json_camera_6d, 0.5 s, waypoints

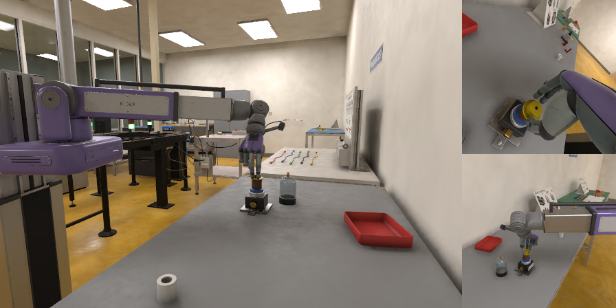R 85 63 885, 2 99 15, -28 15 -95, 36, tips 15 22 122, 24 73 123, 6 73 123, -8 31 78, -18 32 70. Base. Camera 312, -1 -99 -14
{"arm": {"position": [0.085, 0.063, 0.885], "rotation": [0.960, 0.021, -0.278, -0.278, 0.148, -0.949], "gripper": 0.036, "thumb": [0.015, 0.022, 0.122], "index": [0.024, 0.073, 0.123], "middle": [0.006, 0.073, 0.123], "ring": [-0.008, 0.031, 0.078], "little": [-0.018, 0.032, 0.070]}, "base": [0.000, 0.000, 0.000]}

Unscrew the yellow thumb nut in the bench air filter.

{"arm": {"position": [0.085, 0.063, 0.885], "rotation": [0.789, 0.086, -0.608, -0.614, 0.118, -0.780], "gripper": 0.020, "thumb": [0.015, 0.030, 0.122], "index": [0.024, 0.063, 0.123], "middle": [0.006, 0.064, 0.123], "ring": [-0.008, 0.032, 0.077], "little": [-0.018, 0.032, 0.071]}, "base": [0.000, 0.000, 0.000]}
